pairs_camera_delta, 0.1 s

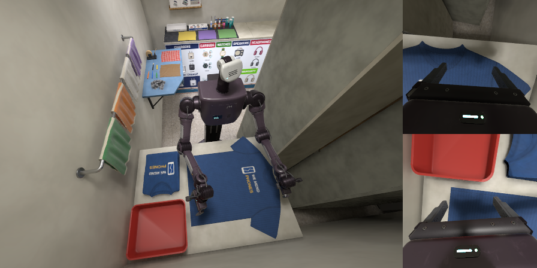R -42 454 942, -33 65 69, -32 -76 56, 110. L 557 376 1026, 27 47 84, 11 85 -52, 110. Base. Camera 1212, -2 -52 -85

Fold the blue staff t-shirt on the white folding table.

R: position x=-9 y=-1 z=+26 rotation rx=+3.4 ry=+6.3 rz=+3.7 | L: position x=+0 y=+0 z=+0 rotation rx=+0.0 ry=-0.1 rz=+0.0 | base forward=+0 left=+0 turn_left=+0.0
